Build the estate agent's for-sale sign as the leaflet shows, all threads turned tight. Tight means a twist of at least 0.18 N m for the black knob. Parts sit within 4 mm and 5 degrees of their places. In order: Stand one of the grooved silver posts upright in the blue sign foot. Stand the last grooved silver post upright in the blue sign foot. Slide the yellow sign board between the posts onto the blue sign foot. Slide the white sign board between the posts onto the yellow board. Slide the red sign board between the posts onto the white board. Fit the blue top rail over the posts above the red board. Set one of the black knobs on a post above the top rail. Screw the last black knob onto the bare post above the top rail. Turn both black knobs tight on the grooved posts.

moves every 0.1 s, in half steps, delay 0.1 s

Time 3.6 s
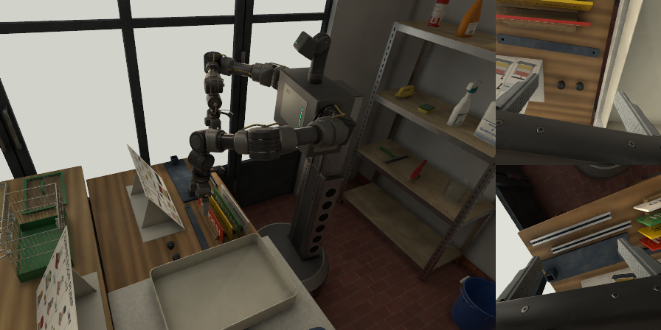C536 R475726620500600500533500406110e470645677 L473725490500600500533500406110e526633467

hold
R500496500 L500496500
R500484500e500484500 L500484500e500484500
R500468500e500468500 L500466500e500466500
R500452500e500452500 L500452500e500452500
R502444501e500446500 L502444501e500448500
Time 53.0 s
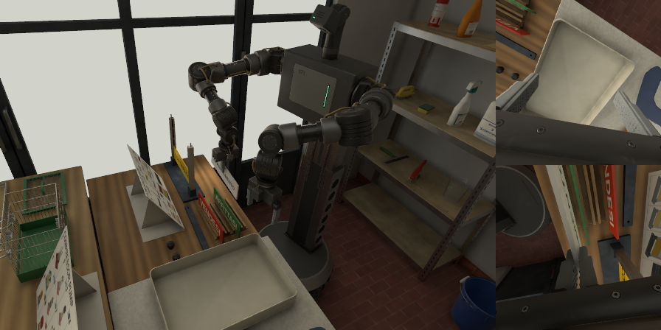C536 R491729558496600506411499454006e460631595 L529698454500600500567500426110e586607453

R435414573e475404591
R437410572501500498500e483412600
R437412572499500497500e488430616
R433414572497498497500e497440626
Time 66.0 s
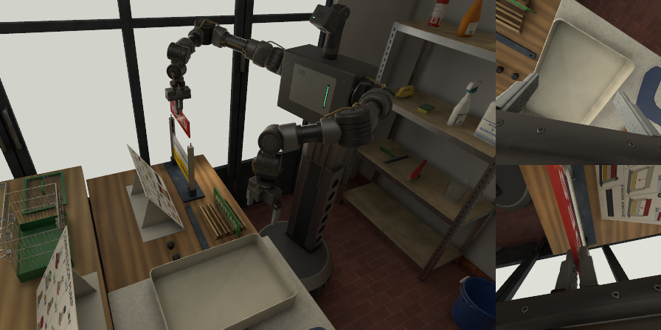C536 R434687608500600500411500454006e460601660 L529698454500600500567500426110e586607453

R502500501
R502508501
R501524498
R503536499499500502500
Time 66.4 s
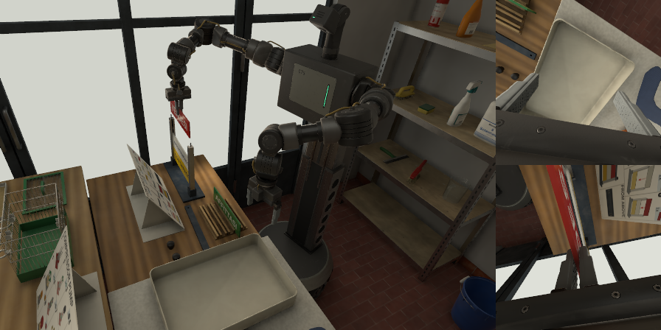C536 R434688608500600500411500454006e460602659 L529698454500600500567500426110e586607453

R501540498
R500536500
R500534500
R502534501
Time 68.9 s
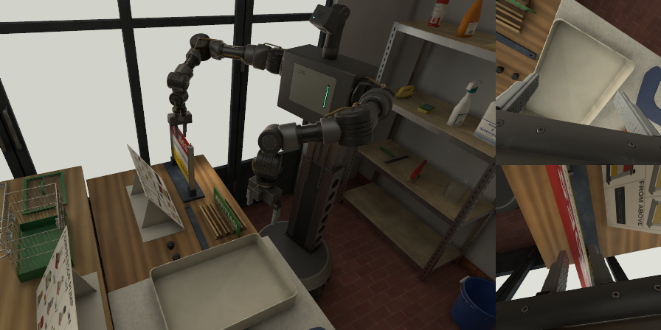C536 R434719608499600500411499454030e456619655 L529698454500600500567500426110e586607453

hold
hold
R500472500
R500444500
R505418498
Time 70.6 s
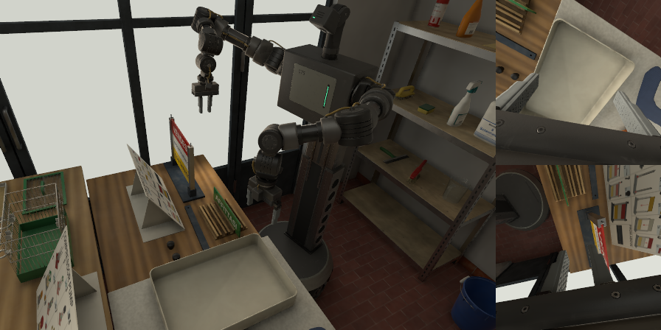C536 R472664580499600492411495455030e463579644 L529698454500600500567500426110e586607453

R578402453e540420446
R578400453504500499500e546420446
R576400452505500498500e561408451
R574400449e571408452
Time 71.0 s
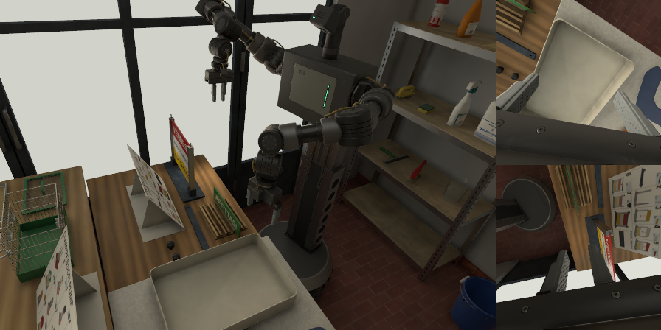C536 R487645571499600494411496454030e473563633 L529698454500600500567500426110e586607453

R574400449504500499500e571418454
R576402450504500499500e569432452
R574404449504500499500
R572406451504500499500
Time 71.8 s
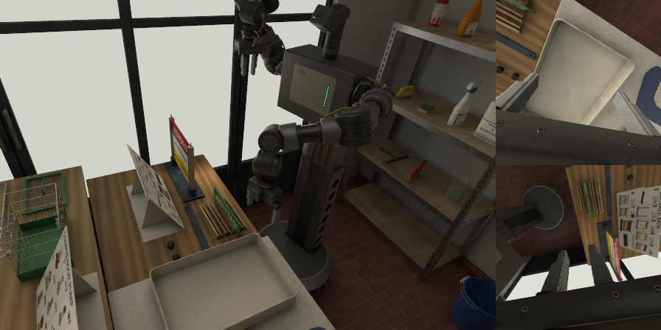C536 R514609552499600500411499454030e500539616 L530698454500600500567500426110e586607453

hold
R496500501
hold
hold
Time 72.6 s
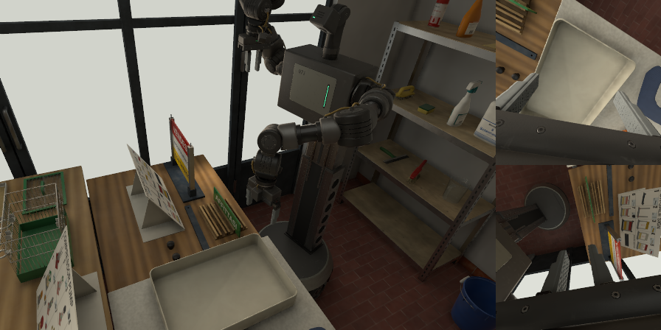C536 R515606553500600500410500456030e502539619 L527698456500600500566500425110e581607454

R493502508 L494500506 B501500447
L494498506 B501500437
B502500430
L499498502 B502500426
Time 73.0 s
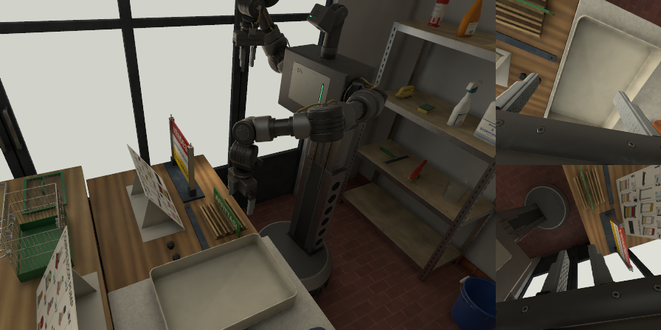C536 R509607566500600500405500469030e506539632 L507698468500600500554500416110e563607458

B502500425
B501500428
B501500434
B502500440
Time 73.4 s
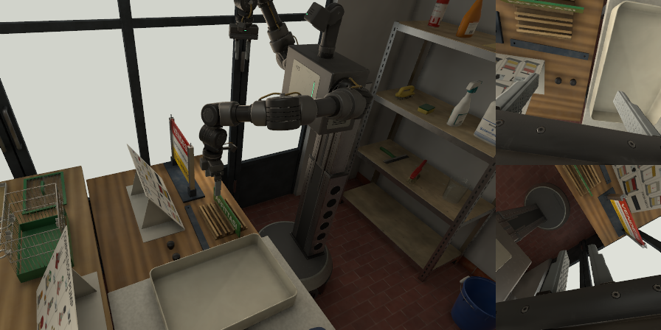C536 R505607590500600500400500493030e519539656 L479698496500600500533500405110e528607474

B502500450
B501500464
L501500496 B500500478
R502498494 L504500495 B501500490
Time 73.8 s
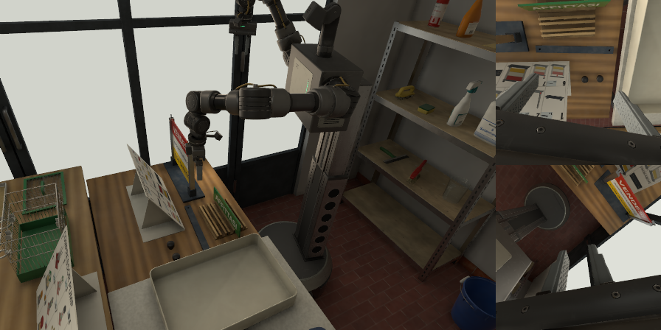C536 R505607603500600500400500506030e525539664 L467698512500600500520500402110e516607482

R503498492 L504500493 B506500490
B514500478
R496502501 L496502501 B524499462
B533499448
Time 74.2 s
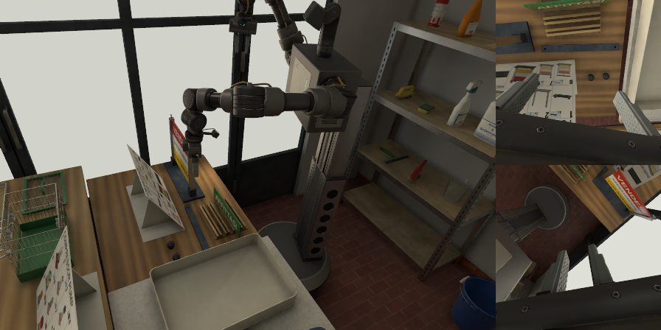C536 R504606605499600500401499511030e526539667 L462697517500600500516500401110e508607485

L488504511 B539498438
B543497431
B545497428
R508496501 B546497429
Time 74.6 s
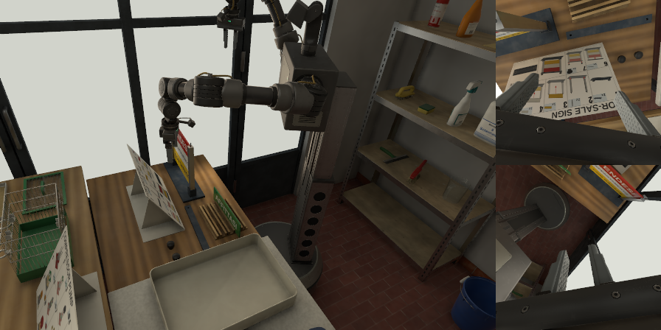C536 R490607622500600500404500528030e525539678 L434698542500600500498500400110e475607502

B544497432
B539498439
B532498450
B524499461
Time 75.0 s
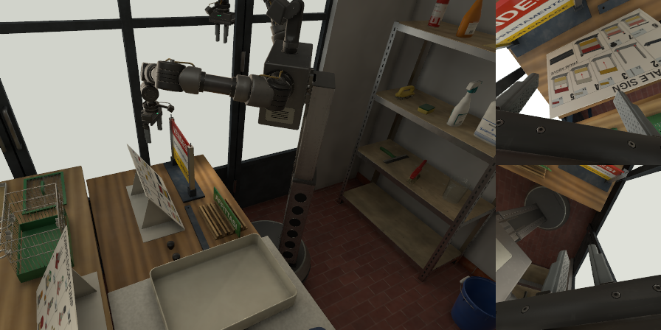C536 R480607642500600500412500547030e525539690 L409698576500600500478500402110e441607528

L506496496 B515499476
R510496491
L506496489
hold
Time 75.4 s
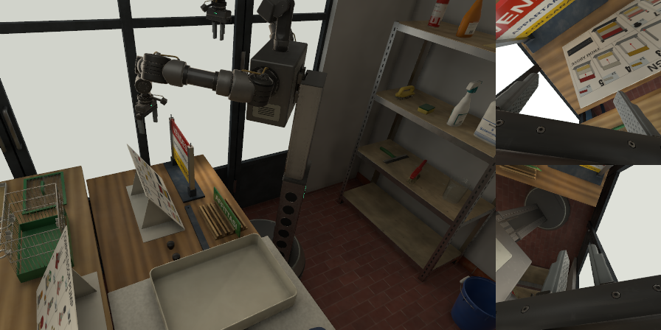C536 R477607651500600500416500554030e526539695 L401698591500600500470500405110e429607540

hold
hold
L498502506
hold
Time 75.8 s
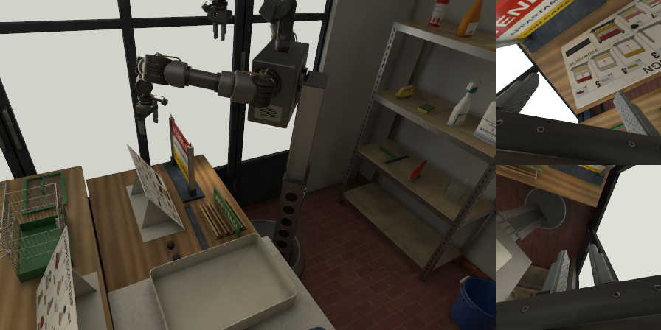C536 R478606650500600500416500554030e526539695 L401698589500600500470500404110e429607540

hold
hold
hold
hold
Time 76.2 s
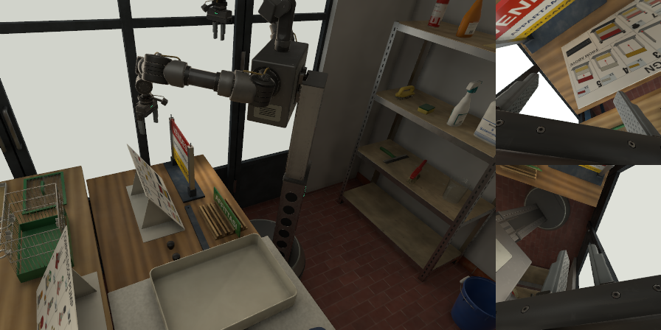C536 R478606650500600500416500554030e526539695 L401698589500600500470500404110e429607540

L514514484500506500500
L529530464500512500460
L549546436502516501460
L561556420504518501460
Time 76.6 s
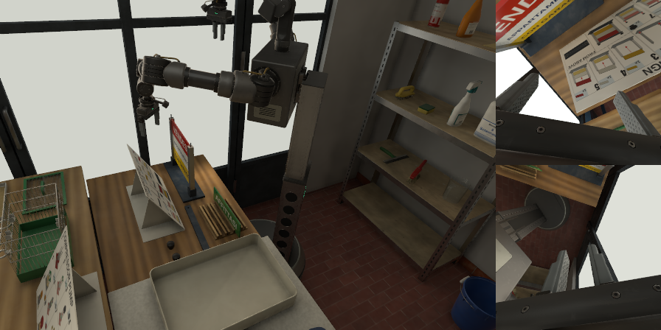C536 R477607651500600500416500554030e526539695 L405702585500600500465500406110e429610531

L569562409502520501500
L571564410502522501460e515530412
L573566411499524502473
L572564413500526500500
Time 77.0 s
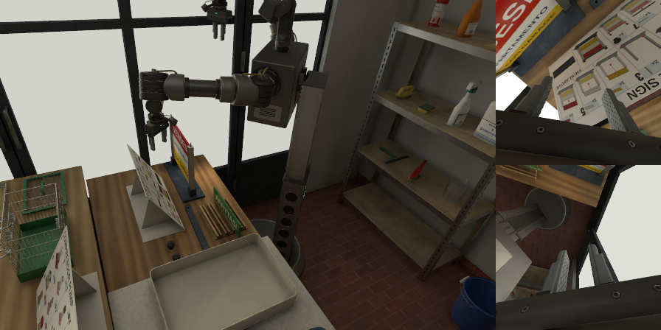C536 R478606650500600500416500554030e526539695 L417713569499600501454501411069e431615517

L572562413500528500500
L573560411500528500500
L575560409500530500500
L577562412498530499500
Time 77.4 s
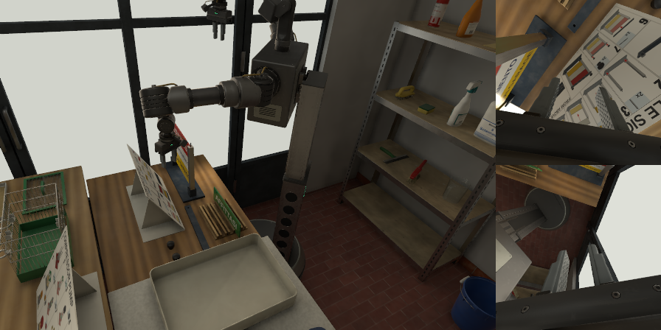C536 R478607650500600500416500554030e525539695 L433727550499600502436500423053e438625495

L576560414498530499500e551548420
L578558415498530499500
L580560413498532499500
L579560417498530499500e571544421
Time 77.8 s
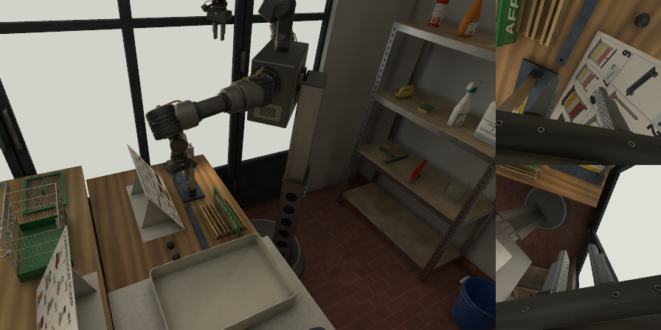C536 R477607650500600500416500554030e525539695 L449739532499600501421500438053e449634480

L576564420500528500500
L569564428500526500500
L550560447498522499500
L529548470498514499500
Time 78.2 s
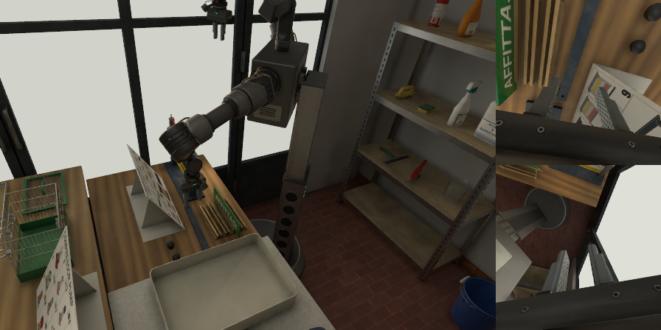C536 R478606650500600500416500554030e525539695 L463752517500600500411500455053e462641469

L512530489
hold
hold
hold
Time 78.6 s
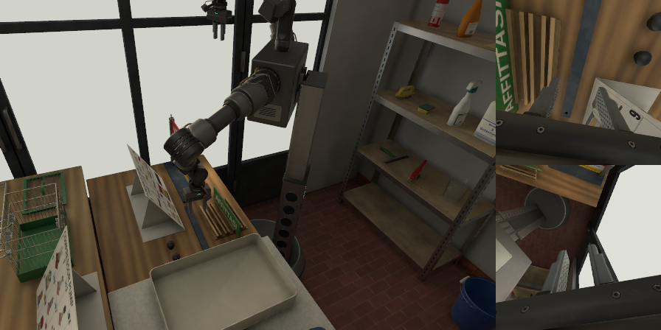C536 R477607650500600500416500554030e525539695 L466757514500600499409500458053e462643469

hold
L500522500
L500546500
L500570500
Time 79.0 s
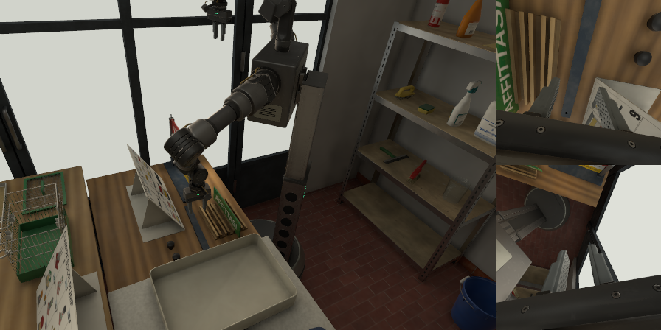C536 R478606650500600500416500554030e525539695 L466758514500600500409500458053e462644469

L500580500503500499500
L500586500
L500584500
L502576501
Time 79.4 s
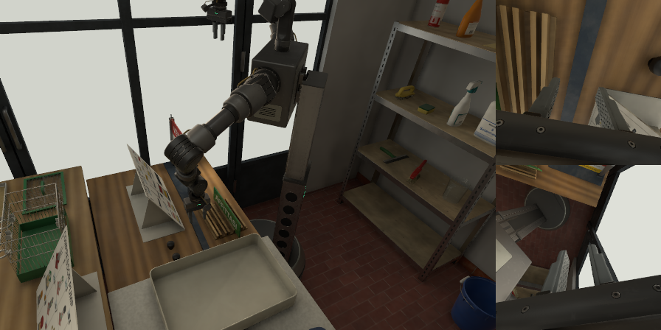C536 R477607650500600500416500554030e525539695 L466776514501600500409501458053e461657476

L502562501
L500546500
L499532502e495522520
L500518500
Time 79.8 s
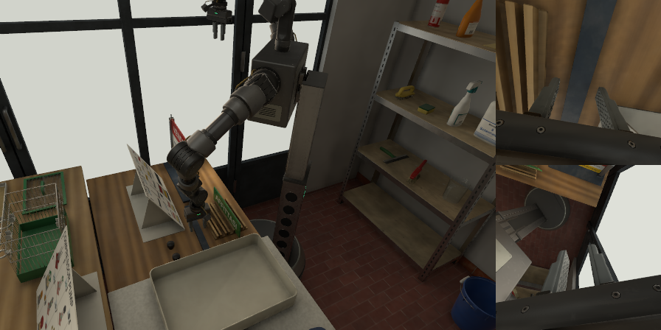C536 R478607650500600500416500554030e525539695 L466787514501600501409501458053e462663480

hold
hold
L500498500500502500460
L500498500500502500460
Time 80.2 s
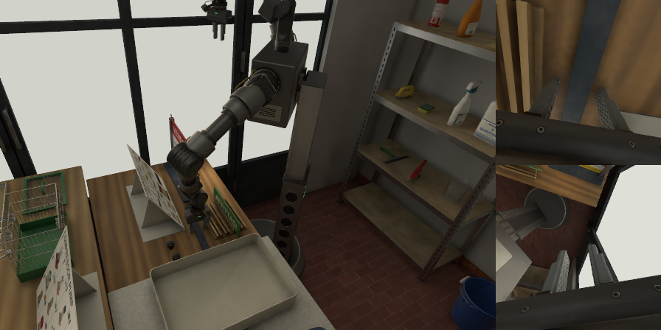C536 R478607650500600500416500554030e526539695 L466789514501600501409501458053e461665482

L500500500500500500460
hold
hold
hold
L500498500500500500460
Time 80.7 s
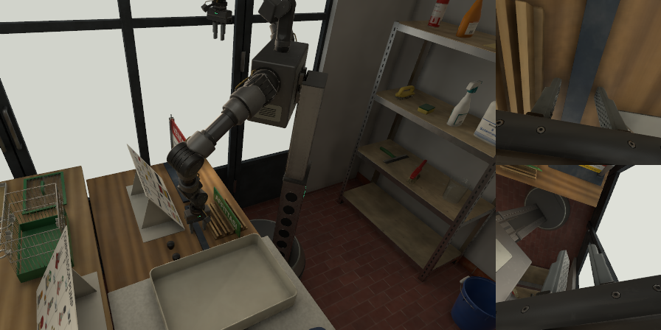C536 R478607650500600500416500554030e526539695 L466789514500600501409501459035e461665482

L500498500500500500470
hold
hold
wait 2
L502472501
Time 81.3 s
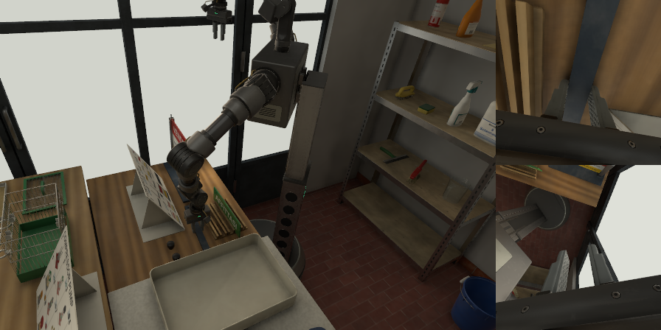C536 R478607650500600500416500554030e526539695 L466789514501600501409501459029e461665482

L499440502
L490410509502500501500
L481396523503498499500
L467388541505498498500e483432482
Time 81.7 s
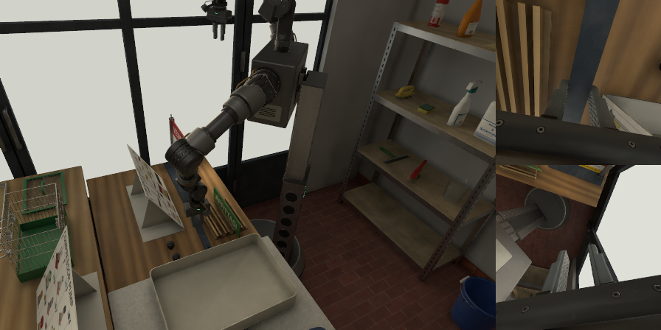C536 R477607650500600500416500554030e526539695 L465777515500600501409501459029e461658477

L455386557508496496500e474434495
L446390566508496496500e466442512
L444396572506496496500e461448522
L443400575506496496500e456454536
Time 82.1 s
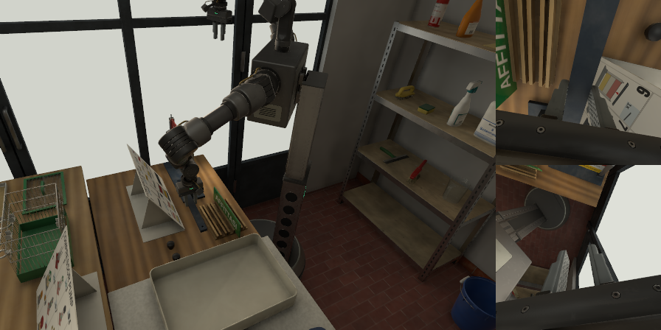C536 R477607650500600500416500554030e526539695 L454752528502600506410505456029e455642476

L442402577503496497500e452454543
L443402580503496497500e448448552
L446402583501496496500e448448560
L449404588e449450569
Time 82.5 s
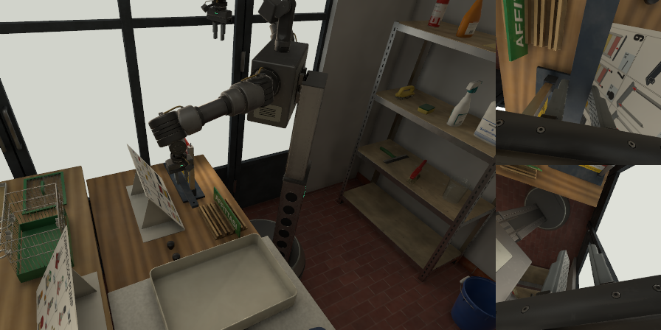C536 R478607650500600500416500554030e526539695 L444735542504600509412508454029e448635482

L454408592499498497500e450452578
Re500500500 L461410596496498499500e451446589
L470414600e453444594
L478418607497500501500
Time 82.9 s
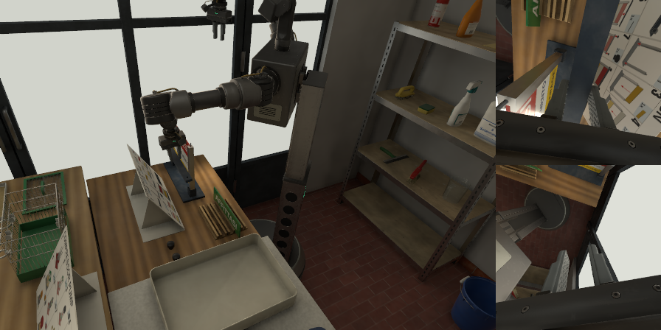C536 R477607650500600500416500554030e525539695 L435714563506600507413508452029e435622502

L485420611497502503500e466436611
L492426616494502504500e472430624
L498432618494502504500e484420632
L502444619496502505500e498426637
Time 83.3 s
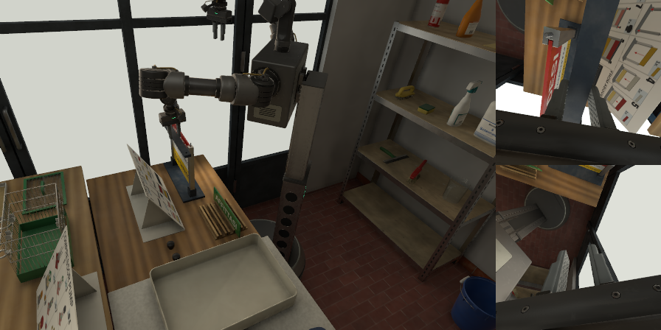C536 R477606650500600500416500554030e526539695 L433699586504600503412505453029e430608527

L505456614496504505500e505446627
L509480598496504505500e506478606
L509504573e506504582
L505528542
